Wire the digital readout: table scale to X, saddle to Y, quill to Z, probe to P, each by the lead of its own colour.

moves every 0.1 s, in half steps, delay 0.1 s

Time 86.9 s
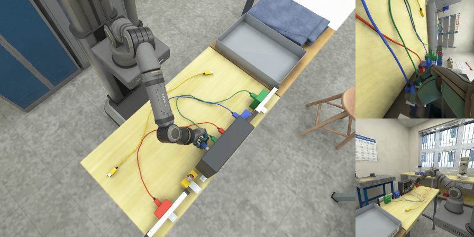C568 R530706304542581458567503574008t513524604i513551606m505538554e471634370

R508498491
R505498494
Rt500507498i500493498
Rt500508497i501492497
Rt500510497i501490497m500500499
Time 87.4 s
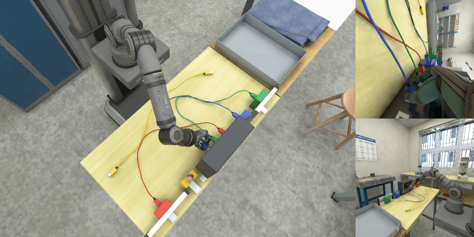C568 R532706303542581458567503574007t514524605i514550605m505538554e471635369

Rt500511497i502489497
R501500496t501520493i503481492
R502500491t503531485i506470483m500500501
R505500488500498500500t504533483i506467480m500500501
R504500485t503534482i504466479m500500499
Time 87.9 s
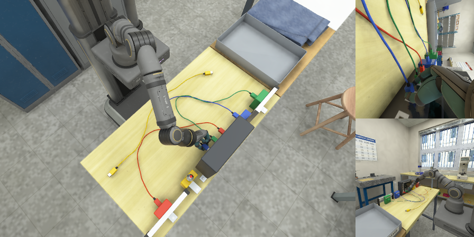C568 R532706302542581458567503574005t514526604i515550605m505538554e472636368

R505500481498496499500t503533483m500500499
R504500480498496499500
R505500478
R508500478
R508500478
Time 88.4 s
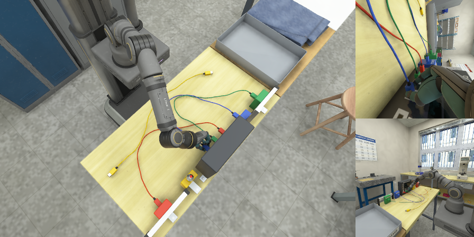C568 R532706301544581460565503576005t514527603i514551606m506538553e472639367

R507500480
hold
hold
R502500486
R498500490
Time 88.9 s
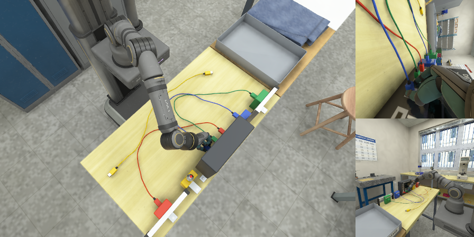C568 R533706300544581460564503576004t516528603i514552606m506538553e472641366

R496500499497504500500
R495500506497508500500
R495500509
hold
hold
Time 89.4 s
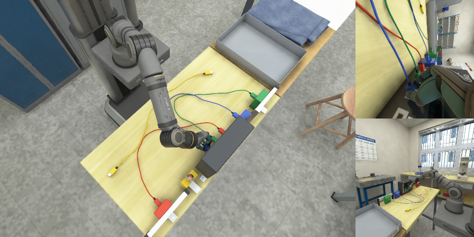C568 R533706301542580458567503574004t513528603i513551606m506538553e472637368

R497498503500502500500
hold
Rt505532483
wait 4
R496498505t503518493i503480492
Rt500501500i500499500
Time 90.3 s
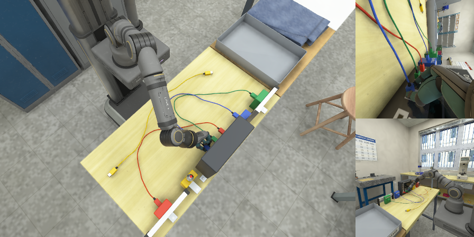C568 R533706301542580458568503574005t513527604i514551606m506538553e472637368

Rt500499500i499501500
R492498506t500499500i498502500
R484488513t500499499i499502499
R471474520500502500500t500498499i499502499
R448458527500514500500t500492500i499509499m500499503
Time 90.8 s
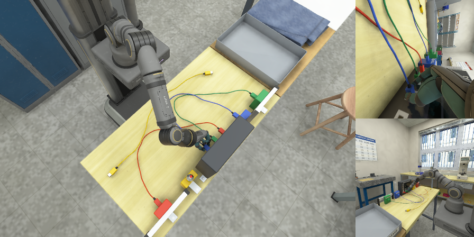C568 R531705303542580458568503574010t513524603i513554606m506538553e471634370

R427452531500528500500m500498504
R413454526498546499500t500495501i500506500m500499506
R407464521498558499500m500500505
R406474513498568499500m500501505
R404482508498572499500i500499500
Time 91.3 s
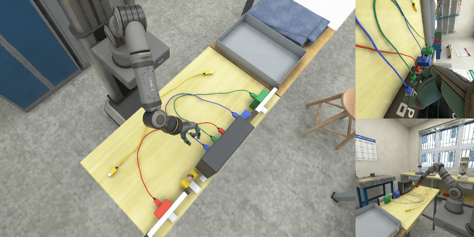C568 R515697307529579446586503551020t513517604i513562605m506536560e463618382

R402488504498574499500
R402492504498574499500m500500501
R404496503497572500500
R404498503497572500500
R403502500497572500500
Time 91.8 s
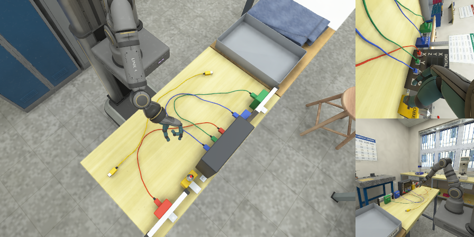C568 R497695308504578438600502509019t513517604i513561605m506537562e456610392

R403502500498574499500
R403506500498574499500
R403508500498574499500
R403516500498572499500
R406522497498568499500
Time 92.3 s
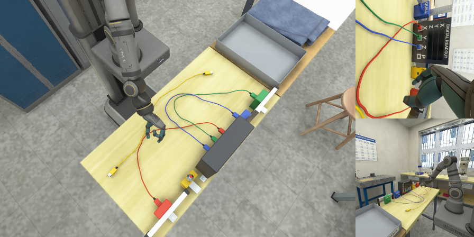C568 R478696308474577441592501461019t513517604i513561605m506537562e451606400

R420530493500554500500
R439532488499536502500
R463526488
hold
hold
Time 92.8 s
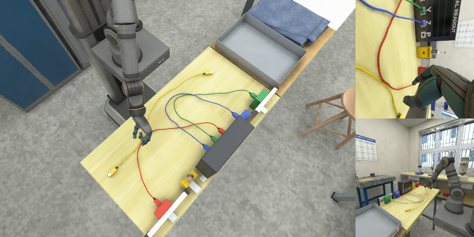C568 R464701307458577451577501436019t513517604i513561605m506537562e457608400

hold
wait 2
R500500500
B500496500
B500484500
B500468499
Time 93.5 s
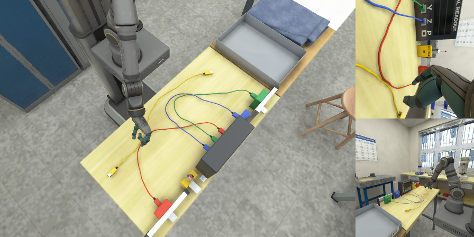C568 R463701306458576451576501436019t513517604i513561605m506537562e456608398

B500453499
B500445499
B500444499
B499451499
B499464500
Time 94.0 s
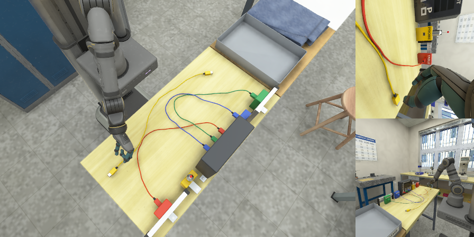C568 R444702286458577451576501435019t513517604i513561605m506537562e439608380

B500482500
R503498503
hold
hold
hold
